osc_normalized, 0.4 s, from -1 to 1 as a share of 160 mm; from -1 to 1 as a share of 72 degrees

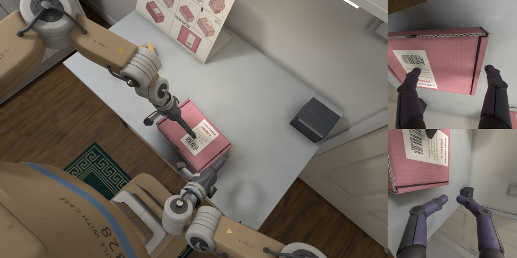R 413 -100 978, 85 5 -53, 53 -6 85, 16, tips 0 -17 146, 0 16 147. L 436 97 914, 18 -23 -96, 14 97 -21, 126, tips 0 75 146, 0 -74 147. Base. Camera 228 -120 1670, 27 20 -94, 68 -73 4

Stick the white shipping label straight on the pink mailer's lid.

[-0.001, 0.000, 0.000, 0.000, 0.000, 0.000, 0.74, 0.000, 0.000, 0.000, 0.000, 0.000, 0.000, -0.080, 0.010, -0.098, 0.000, 0.000, 0.000, -1.00, 0.000, 0.000, 0.000, 0.000, 0.000, 0.000, 0.000, 0.000, 0.000]
